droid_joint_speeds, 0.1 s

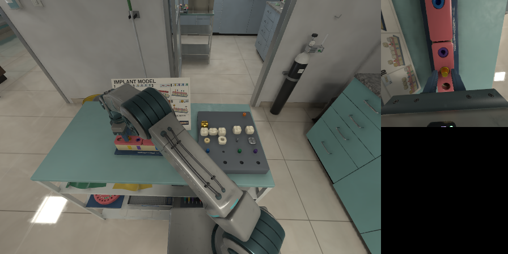R joints -49 53 -7 69 7 59 -46, 508 457 101, -1 -1 -100, -100 4 1, 30. Torso joints 586. Base. Camera 3 150 735, 66 -1 -75, -2 -100 0

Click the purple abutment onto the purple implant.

[0.00, -0.42, -0.28, 0.75, 0.22, -0.29, -0.39, 0.72, 0.009, 0.000, 0.000, 0.00]
